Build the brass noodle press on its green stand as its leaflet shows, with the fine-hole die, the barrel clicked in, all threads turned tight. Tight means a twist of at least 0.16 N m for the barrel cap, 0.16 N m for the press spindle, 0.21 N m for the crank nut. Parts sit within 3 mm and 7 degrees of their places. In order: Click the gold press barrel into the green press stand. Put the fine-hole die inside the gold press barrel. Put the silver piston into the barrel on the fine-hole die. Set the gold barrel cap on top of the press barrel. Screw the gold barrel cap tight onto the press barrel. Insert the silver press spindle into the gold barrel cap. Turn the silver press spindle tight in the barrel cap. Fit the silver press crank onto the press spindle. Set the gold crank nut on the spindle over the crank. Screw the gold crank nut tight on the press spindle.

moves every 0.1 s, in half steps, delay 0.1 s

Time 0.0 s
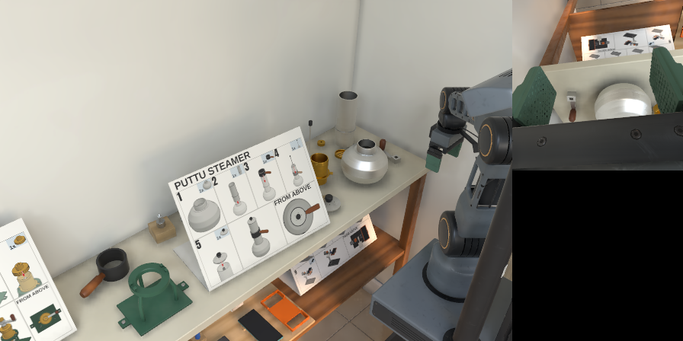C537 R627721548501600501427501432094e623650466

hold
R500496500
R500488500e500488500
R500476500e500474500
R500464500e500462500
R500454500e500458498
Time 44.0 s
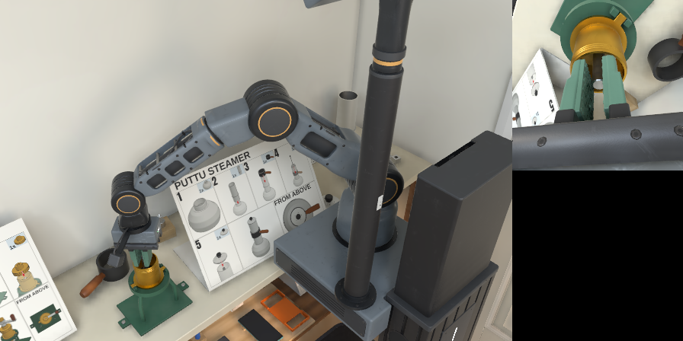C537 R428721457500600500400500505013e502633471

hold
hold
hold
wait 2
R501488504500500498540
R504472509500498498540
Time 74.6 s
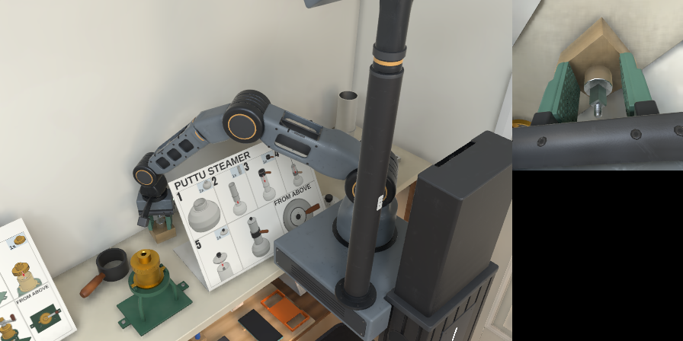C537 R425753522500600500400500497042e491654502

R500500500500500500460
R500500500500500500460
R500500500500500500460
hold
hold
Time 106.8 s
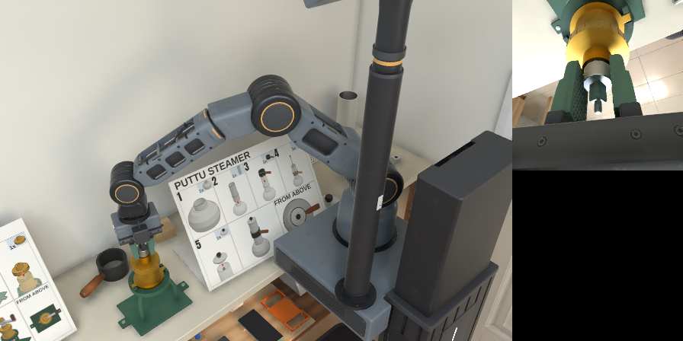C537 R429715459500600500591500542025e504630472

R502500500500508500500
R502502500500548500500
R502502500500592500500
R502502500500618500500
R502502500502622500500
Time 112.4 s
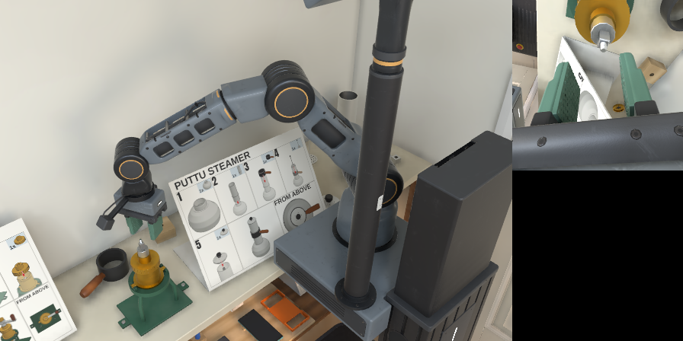C537 R434701464500600500407500537042e511624474

R597476587500486498500
R602488590500486500500
R603494592500486500500
R603496592502486498500
R603496592502486498500
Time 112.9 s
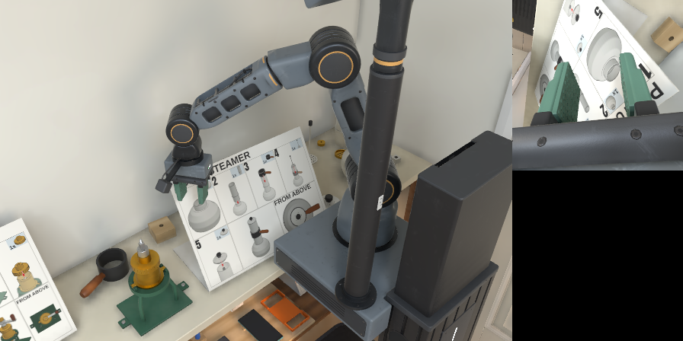C537 R460696485500600499403500525042e534610482

R603494592502486500500
R603494592500486500500
R603494592500486498500
R603496592502486498500
R603498592502486500500
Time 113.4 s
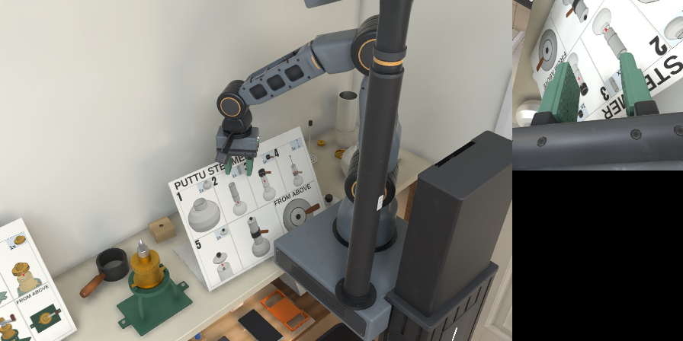C537 R487694508500600499401500512042e556605484

R603500592502486500500
R603502592502486498500
R604506589502484498500
R604512589502484498500
R606516587502486500500
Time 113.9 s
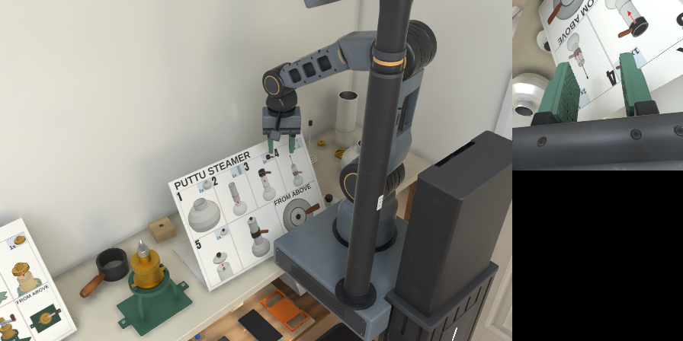C537 R514695531500600499400500499042e566605478

R606522587502486500500
R605526585502486498500
R605532583502486498500
R605536583502486498500
R606540581502484498500
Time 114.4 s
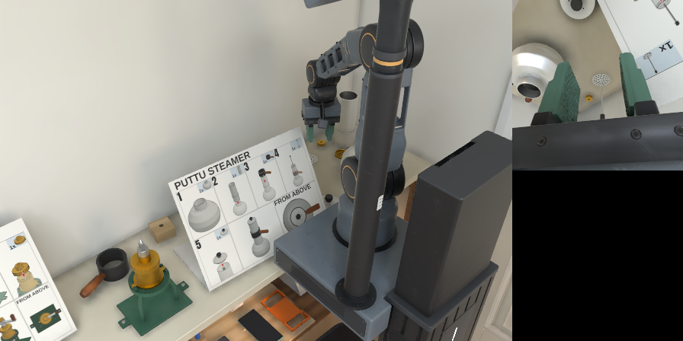C537 R541701552499600499401499487042e561605482

R606544581502484498500
R604548579502486500500
R604548577502486500500
R605548577502486498500
R606548579502486498500
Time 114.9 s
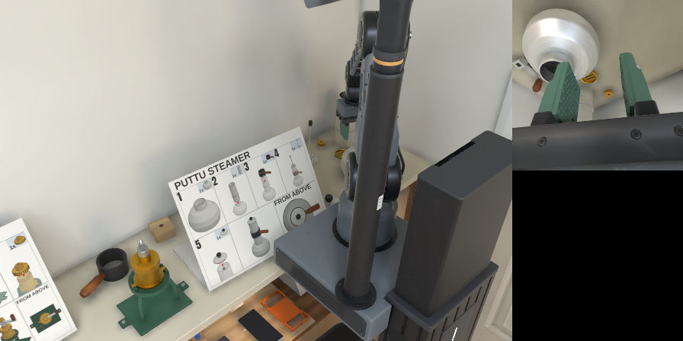C537 R569712571499600500404499473042e562608504

R604550579502486498500
R604550577502486498500
R604550577502486500500
R605552577502486500500
R598558572502486500500
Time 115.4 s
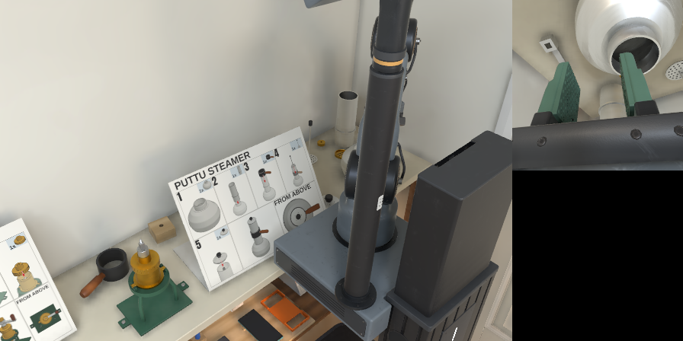C537 R596725590499600500408499462042e574620526

R586566563502488498500
R566574549502490498500
R547580535502492498500
R527574521502494500500
R512558510
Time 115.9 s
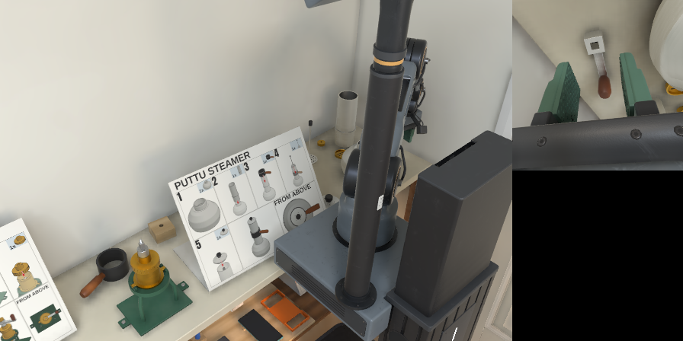C537 R614744603500600500412500453042e587641543

R505536503
hold
R500504500
hold
hold
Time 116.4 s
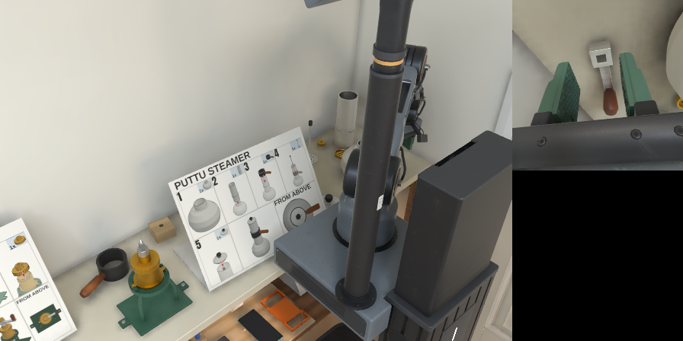C537 R615749604500600500412500453042e588644545

R498510502
R495522505498500500500
R494534508
R492540508
R493542506
